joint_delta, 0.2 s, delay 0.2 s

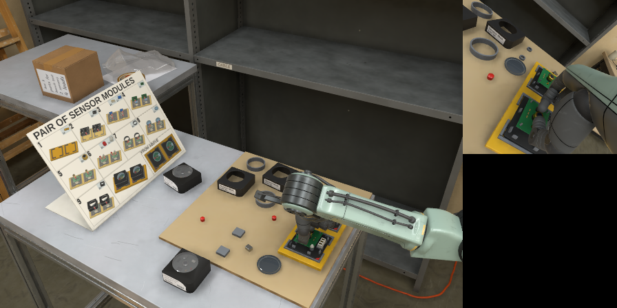R joints -7 10 94 -38 -113 97, 520 -73 44, 1 0 -100, -23 -97 0, 2, tips 22 40 128, 24 69 131, 8 54 76, -14 52 68. Torso joints 832. Base. Camera 416 696 829, 30 -76 -58, -94 -34 -3

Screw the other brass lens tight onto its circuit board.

R502437576502617317503t500498500i500501500m500500501r500500501
